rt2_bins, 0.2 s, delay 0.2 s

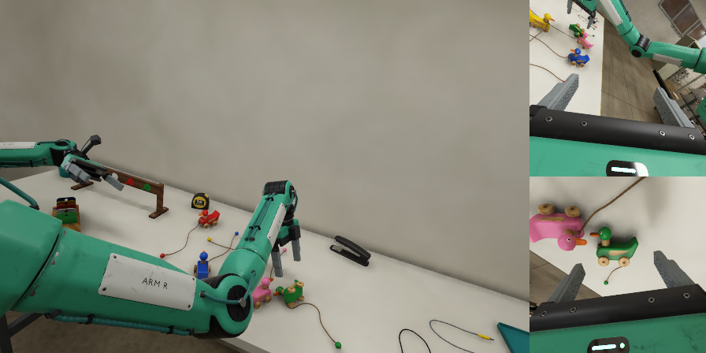R 655 -539 943, -16 -37 -91, 96 -25 -7, 102. L 558 32 1066, -20 -97 -13, -86 12 49, 110. Camera -38 -616 1451, 90 25 -35, 33 -93 17

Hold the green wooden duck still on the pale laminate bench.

0 126 124 117 128 128 128 20 128 128 128 128 128 128 0
